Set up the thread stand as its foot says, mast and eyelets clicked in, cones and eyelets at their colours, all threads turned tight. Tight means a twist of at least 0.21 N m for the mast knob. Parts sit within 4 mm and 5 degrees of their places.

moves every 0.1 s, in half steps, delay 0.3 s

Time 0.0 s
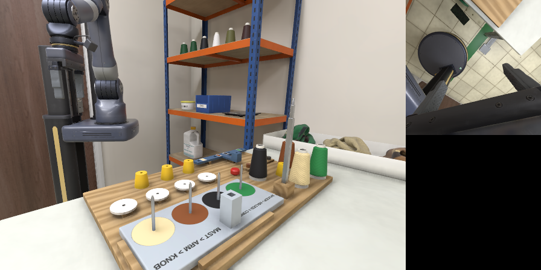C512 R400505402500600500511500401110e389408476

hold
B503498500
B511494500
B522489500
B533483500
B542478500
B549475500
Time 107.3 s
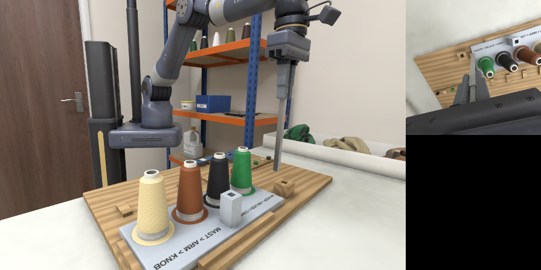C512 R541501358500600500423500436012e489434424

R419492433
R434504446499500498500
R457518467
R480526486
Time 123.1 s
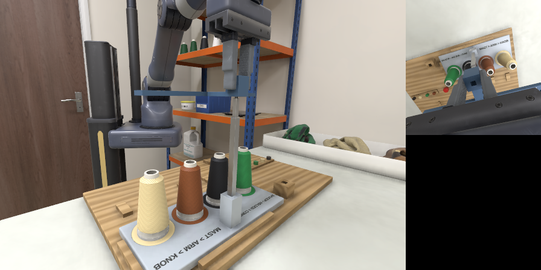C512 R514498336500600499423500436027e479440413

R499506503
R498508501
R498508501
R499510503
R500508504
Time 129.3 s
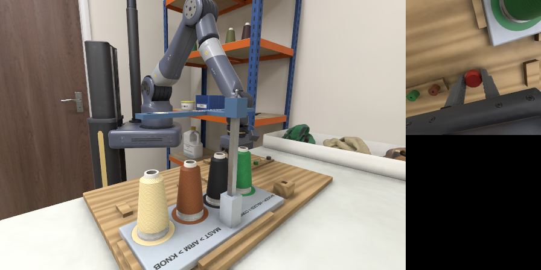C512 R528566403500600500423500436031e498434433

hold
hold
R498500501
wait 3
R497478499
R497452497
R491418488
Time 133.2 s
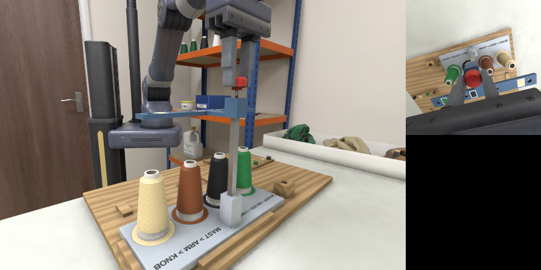C512 R514498335500600500423500436031e480441412

R501506502
hold
hold
R500498500
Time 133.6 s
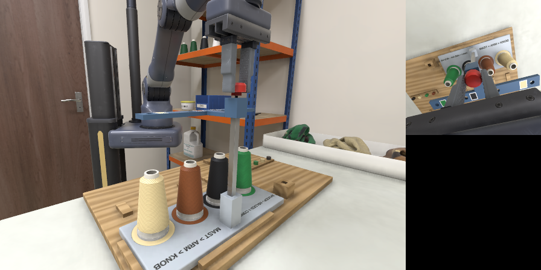C512 R514500335500600500423500436031e480441412

hold
hold
hold
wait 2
R501500502498516501500
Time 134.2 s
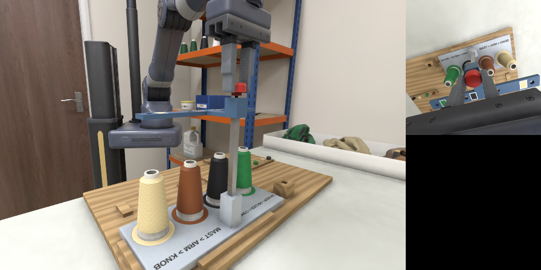C512 R514500335500600500423500436031e480441412

R501500502498552501500
R500502500500582500500
R500502500500594500500
R500502500498596501500
R500502500498594501500
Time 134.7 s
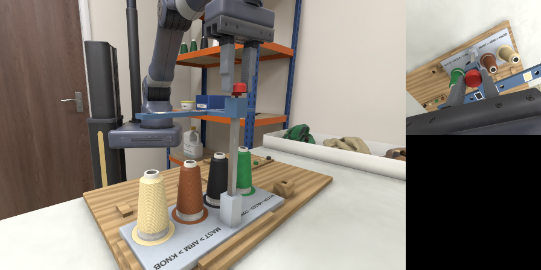C512 R514500335500600500406500466031e480441412

R500500500500594500500
R500502500500594500500
R501502502498596501500
R501502502498596501500
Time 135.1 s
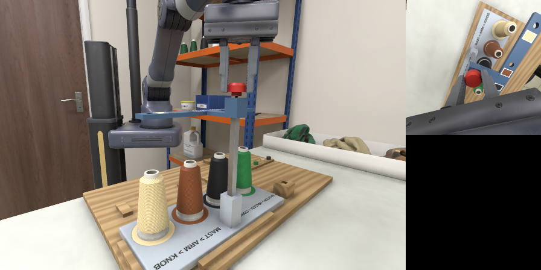C512 R514500335500600500407500536031e480441412

R500500500500596500500
R500500500500596500500
R499502503500596500500
R501500502500594500500
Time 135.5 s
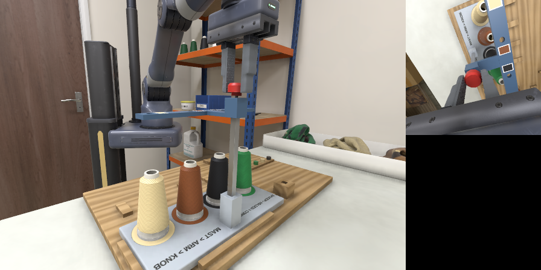C512 R514500335500600500454500589031e480441412

R500500500500594500500
R500502500500596500500
R501502502500594500500
R501500502500592500500
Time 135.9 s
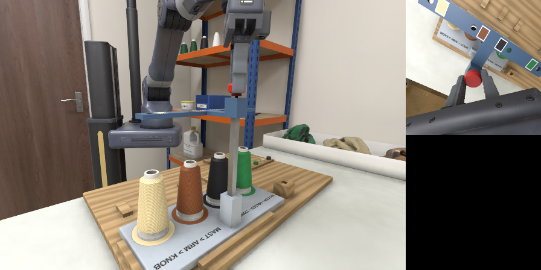C512 R514500335500600500524500597031e480441412

R501500502500566500500
R500500500500530500500
hold
hold
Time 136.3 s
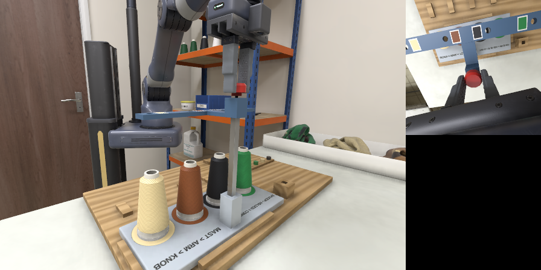C512 R514500335500600500577500564031e480441412

R501498502
hold
hold
hold
R501498502500500500500
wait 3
R499498503500500500510
hold
hold
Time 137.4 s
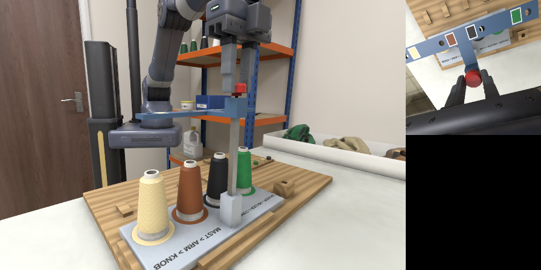C512 R514500335500600500579500562031e480441412

hold
R501500502500496500500
R501500502500462500500
R498500501500420500500
